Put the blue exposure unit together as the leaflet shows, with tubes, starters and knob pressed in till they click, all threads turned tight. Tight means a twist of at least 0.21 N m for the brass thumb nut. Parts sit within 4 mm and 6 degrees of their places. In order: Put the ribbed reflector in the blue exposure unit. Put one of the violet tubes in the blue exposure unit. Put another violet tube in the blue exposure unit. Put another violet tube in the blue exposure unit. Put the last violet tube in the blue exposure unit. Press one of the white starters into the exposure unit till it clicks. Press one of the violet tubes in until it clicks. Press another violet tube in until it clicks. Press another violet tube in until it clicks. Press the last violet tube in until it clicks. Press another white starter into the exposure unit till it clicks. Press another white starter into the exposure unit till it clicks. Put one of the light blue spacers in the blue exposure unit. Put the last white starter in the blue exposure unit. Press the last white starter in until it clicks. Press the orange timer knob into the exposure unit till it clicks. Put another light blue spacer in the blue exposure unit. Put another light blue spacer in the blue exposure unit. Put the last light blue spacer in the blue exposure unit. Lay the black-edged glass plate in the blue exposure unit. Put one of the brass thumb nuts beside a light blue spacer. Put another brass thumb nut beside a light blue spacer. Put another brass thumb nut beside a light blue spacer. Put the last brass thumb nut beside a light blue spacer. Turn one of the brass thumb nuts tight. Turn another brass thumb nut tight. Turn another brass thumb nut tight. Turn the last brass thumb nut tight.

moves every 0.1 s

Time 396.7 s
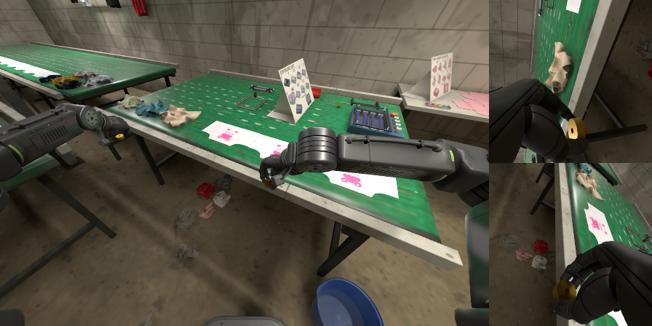C542 R517591333500600500449500586020t513523605i520555605m505555605r491536547l482535543e603548295 L372591393449581529450500413012t513479604i513445605m505462553r491464547l482465543e390548288 E500542

B482492517
B489495511
B495498505
B496498503
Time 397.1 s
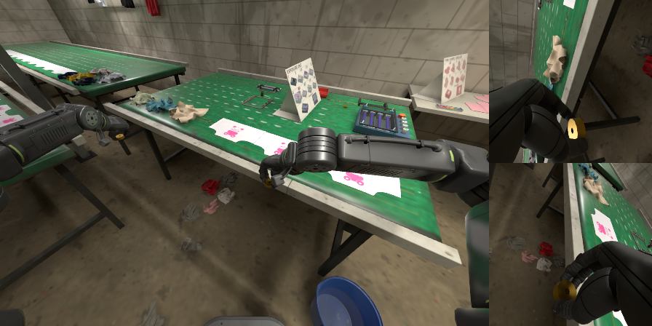C542 R517591333500600500449500586020t512523605i520555605m505556605r491536547l482535543e603548295 L372591393449581529450500413012t513479604i513445605m505462553r491464547l482465543e390548288 E500542

B493496507
B487493513
B480489519
B474486524
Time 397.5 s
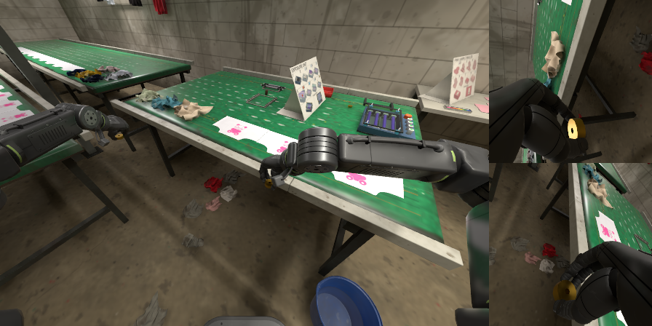C542 R517591332500600499449501586020t512523605i520555605m505556605r491536547l482535543e604548294 L372591392449581529450500413012t513479604i513445605m505462553r491464547l482465543e390547286 E500542

B470483529
B465480534
B460476539
B456474544
